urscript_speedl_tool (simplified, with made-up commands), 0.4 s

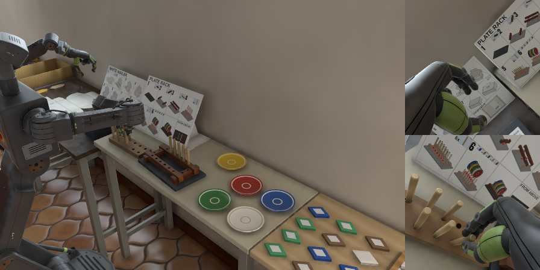R -409 897 1626, -1 100 0, 77 1 64, 5, tips 15 33 125, 24 52 126, 7 55 126, -9 40 66, -21 39 59. L -610 652 1845, 16 98 8, -86 18 -48, 44, tips 15 -17 124, 24 -76 126, 6 -76 125, -10 -40 66, -22 -39 59. Base. Camera 998, -2 49 87, 100 3 0

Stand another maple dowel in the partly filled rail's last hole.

right: speedl(in_tool([0.000, 0.001, -0.018, 0.00, 0.00, 0.00]), a=5)
right: rq_move(255)
right: set_thumb([-0.001, 0.003, -0.002])
right: set_index([-0.001, -0.005, -0.001])
right: set_middle([-0.002, -0.005, -0.005])
right: set_ring([-0.001, 0.001, -0.012])
right: set_little([0.000, 0.001, -0.011])
left: speedl(in_tool([0.000, 0.000, 0.000, 0.00, 0.00, 0.00]), a=5)
left: rq_move(138)
left: set_thumb([0.000, 0.000, 0.000])
left: set_index([0.000, 0.000, 0.000])
left: set_middle([0.000, 0.000, 0.000])
left: set_ring([0.000, 0.000, 0.000])
left: set_little([0.000, 0.000, 0.000])
set_base([0.000, 0.000, 0.000])
